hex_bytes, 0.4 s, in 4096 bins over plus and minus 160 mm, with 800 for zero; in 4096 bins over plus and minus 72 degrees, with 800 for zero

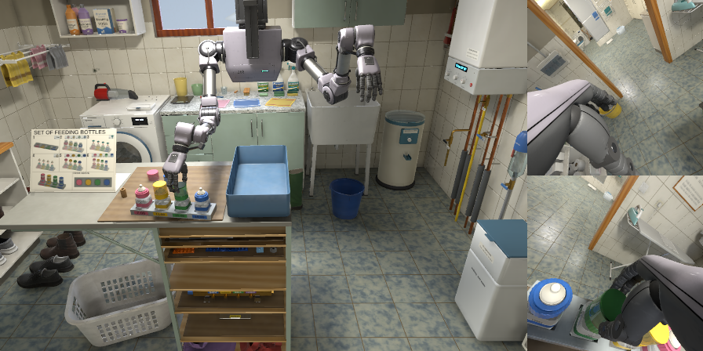R -360 715 1280, 0 100 -1, -35 -1 -94, 46, tips 15 15 124, 23 76 125, 5 76 125, -12 43 56, -28 41 51. L 359 379 1357, 0 100 0, 1 0 100, 96, tips 15 12 123, 26 -105 124, 5 -106 125, -16 -106 122, -40 -102 103. Base. Camera 851, -1 47 88, 100 3 0

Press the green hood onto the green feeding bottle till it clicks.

80D82076F80080080084E7D960688D81A9018368008EF847800800800800800800800800800800800800000800800800800800800800800800800800800800800800800800800
